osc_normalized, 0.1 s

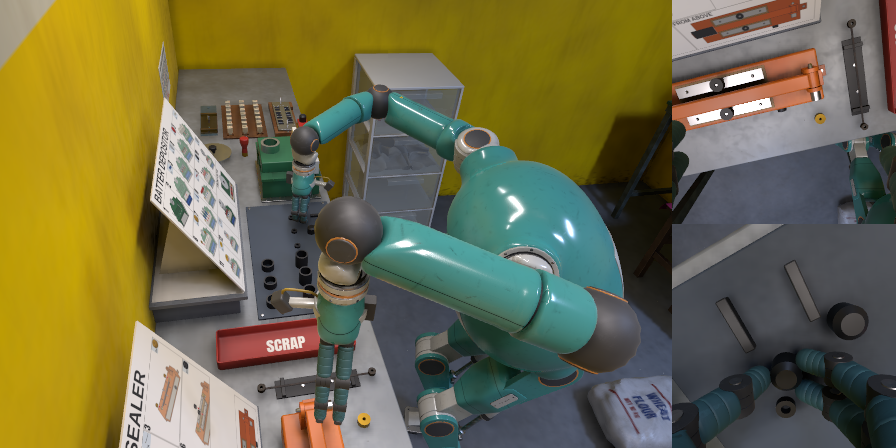R 520 -204 23, 0 -1 -100, 13 99 -1, 16, tips 0 -17 146, 12 16 147, -12 15 147. L 394 464 301, 0 0 -100, 0 -100 0, 126, tips 0 75 145, 12 -74 147, -12 -74 147. Base. Camera 397 858 862, 2 -78 -63, -99 -8 7

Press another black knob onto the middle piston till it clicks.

[0.000, 0.000, 0.000, 0.000, 0.000, 0.000, 0.79, 0.000, 0.007, -0.002, 0.000, 0.000, 0.000, 0.000, 0.000, 0.000, 0.000, 0.000, 0.000, 0.000, 0.000, 0.000, -1.00, 0.000, 0.000, 0.000, 0.000, 0.000, 0.000, 0.000, 0.000, 0.000, 0.000, 0.000, 0.000]
